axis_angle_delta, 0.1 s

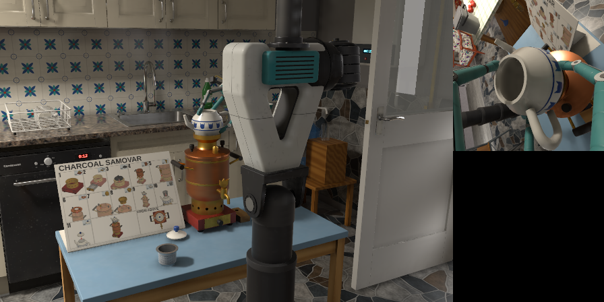R 622 -187 388, -18 70 -69, 17 -66 -73, 103, tips 0 -59 199, 51 30 199, -47 29 199. Base. Camera -770 621 698, 82 -52 -25, -54 -84 1

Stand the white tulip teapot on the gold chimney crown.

position: 0.0 0.0 -0.4; gripper: 8.8; thumb: 0.0 1.6 0.0; index: -2.0 -1.5 -0.2; middle: 1.9 -1.3 -0.2
base: 0.0 0.0 0.0
